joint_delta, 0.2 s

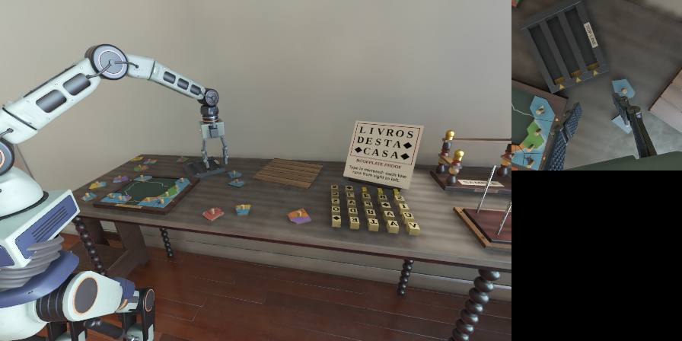R joints 51 56 2 64 2 59 -66, 455 -486 87, 6 2 -100, 26 -97 0, 70. Torso joints 337. Base. Camera -556 -602 488, 91 -5 -42, -9 -99 -7

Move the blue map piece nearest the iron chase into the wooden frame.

R496532470436528516615500 B500500500
